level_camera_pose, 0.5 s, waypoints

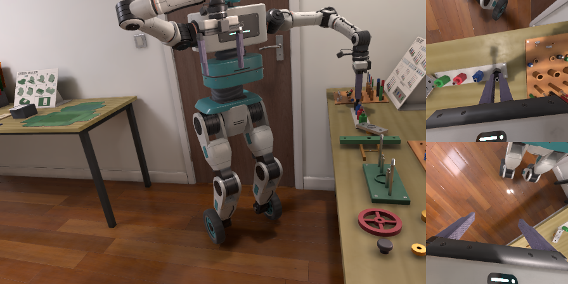R 14 188 1109, 0 100 0, 91 0 42, 128. L 629 450 1423, 0 100 0, 30 0 95, 12. Base. Camera 1264, -5 39 92, 99 13 0
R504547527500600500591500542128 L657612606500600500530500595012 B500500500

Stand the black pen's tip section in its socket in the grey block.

L657615606500600500530500596000
